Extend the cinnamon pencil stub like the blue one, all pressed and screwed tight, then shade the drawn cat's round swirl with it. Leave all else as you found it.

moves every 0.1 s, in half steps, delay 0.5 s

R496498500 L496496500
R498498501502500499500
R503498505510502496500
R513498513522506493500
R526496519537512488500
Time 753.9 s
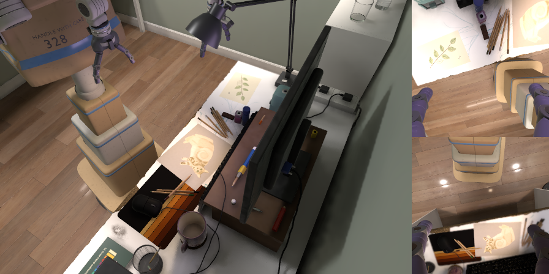C552 R416661454500600500572500570126t500426646i500574647e374585422 L506671498500600500428500430126t500575646i500426647e481588545

R542492518550518482500
R554482510561526477500
R565472494572538475500
R573464463577550472500
R575464421579560471500e417618396
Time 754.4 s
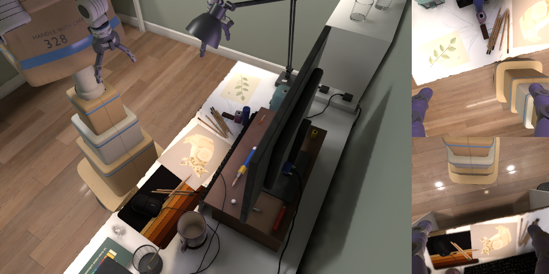C552 R417661455502600507573494568126t500426646i500574647e373587418 L506671498500600500428500430126t500575646i500426647e481588545

R570470375579572471500
R551482327573580473500
R522502293564584478500
R492524268555588482500e355608467
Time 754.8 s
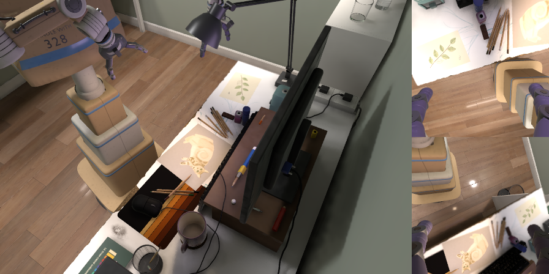C552 R429658459520587545580459544126t500426646i500574647e368601400 L506671498500600500428500430126t500575646i500426647e481588545

R457538266545584485500e356582483
R429546274536580489500e363562497
R413544304525570491500e381544507
R410538337517558494500 L498498501
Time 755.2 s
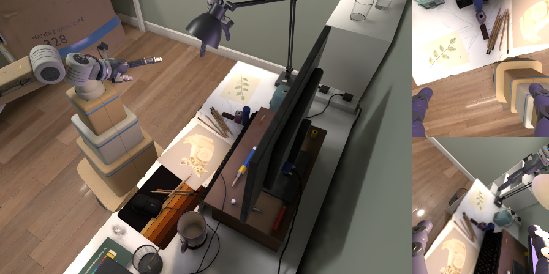C552 R445651436561549562575438476126t500426646i500574647e348625381 L506671498500600500428500430126t500575646i500426647e481588545

R419528376511544495500
R440516417506532498500
R466508458502518499500
hold
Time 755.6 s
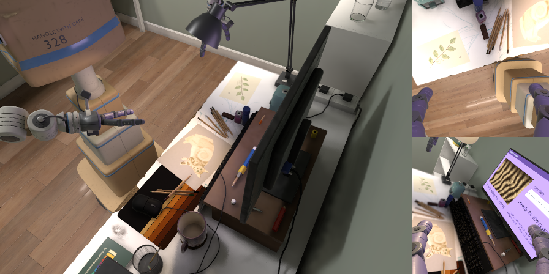C552 R440657388592526528538450422126t500426646i500574647e319643377 L505671498500600500428500430126t500575646i500426647e481588545

R497498499500502500500
R499496503
hold
hold
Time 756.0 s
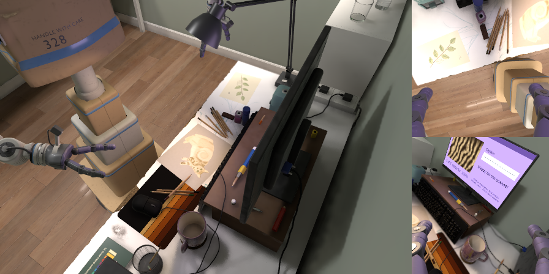C552 R424664360598522499509457410126t500426646i500574647e302647379 L505671498500600500428500430126t500575646i500426647e481588545

hold
R498496504
R496494505
hold
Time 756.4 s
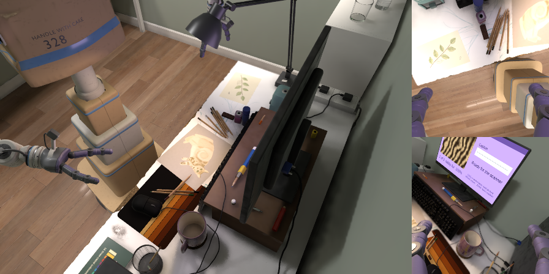C552 R422664357598522496506457410126t500426646i500574647e300647379 L506671498500600500428500430126t500575646i500426647e481588545

hold
hold
hold
hold
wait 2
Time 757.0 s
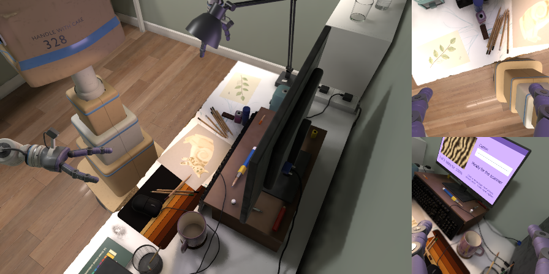C552 R422664358598522496506457410126t500426646i500574647e300647379 L505671498500600500428500430126t500575646i500426647e481588545

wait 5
L497500502500498500500
L498510504500492500500
L495528508499480503500
L493550512499466503500
L491568515500450504500e521554510
L488582522500438504500e522566519
L487592532500424504500e520576528
L484598541500414504500e514574536
L481600552501404502500e507578545
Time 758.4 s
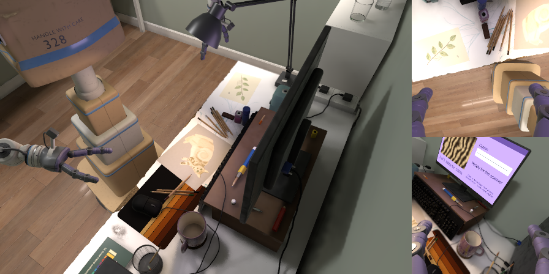C552 R422664358598522496506457410126t500426646i500574647e300647379 L505675499499600500435499424126t500575646i500426647e481590545

L483596563504398500500e502576551
L484590575505394497500e493568556
L485580581506394494500e489558557
L488566586508398490500e482550557
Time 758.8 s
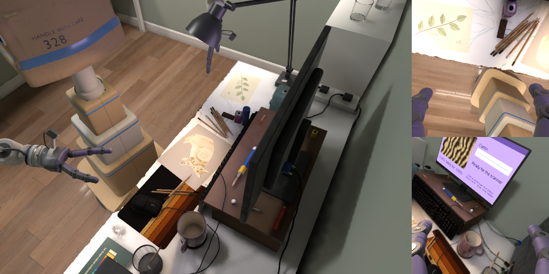C552 R422664358598522496506457410126t500426646i500574647e300647379 L503693504495600500478498402126t500575646i500426647e486603549

L492552584508408490500e480538553
L494540584509414487500e479526549
L495530574506428487500
L497518559505444490500
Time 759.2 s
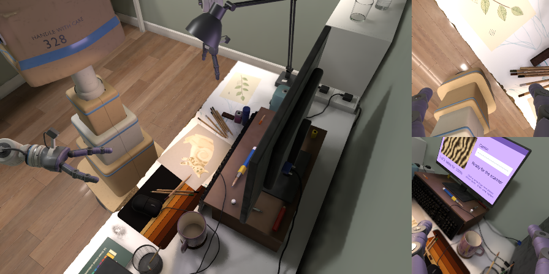C552 R422664358598522496506457410126t500426646i500574647e300647379 L500713517496600500549501413126t500575646i500426647e486618560

L496510543505462492500
L498504523504480495500
L498500508501492497500
hold
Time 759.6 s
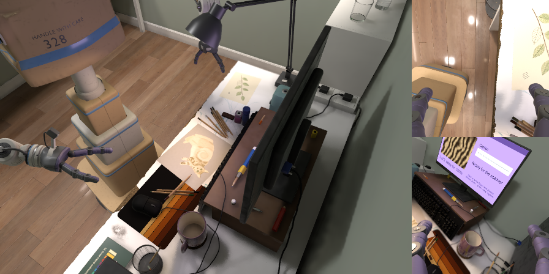C552 R422664358598522496506457410126t500426646i500574647e300647379 L499724534503600505591500460126t500575646i500426647e482626572

hold
hold
hold
L498496501
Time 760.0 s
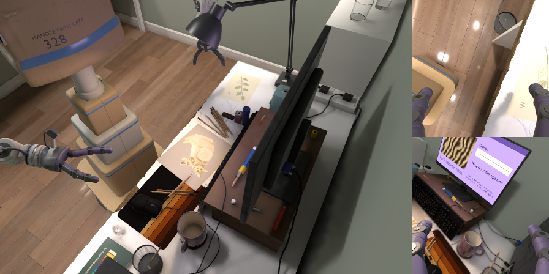C552 R422664358598522496506457410126t500426646i500574647e300647379 L499727542506599509598495483126t500575646i500426647e479627577

L496494500
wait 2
L498496501
hold
L499496498
L499498487496496498500
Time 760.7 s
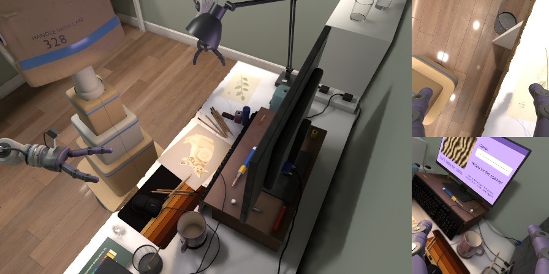C552 R422664358598522496506457410126t500426646i500574647e300647379 L499726542506599509598495483126t500575646i500426647e479627578

L502502458490488495500
L504506424479478492500e507518481
L502506385466466491500e508526476
L498502352452454492500e507532474
L487492316438440499500e507540467
L475478298428428510500e503550465
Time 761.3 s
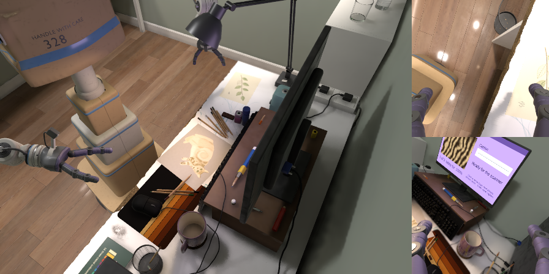C552 R422664358598522496506457410126t500426646i500574647e300647379 L499726541507599508599495484126t500575646i500426647e479627577

L465458290418416524500e497560466
L462436292409406539500e488570470
L467416315403400557500e479576475
L481400341400394574500e471582481
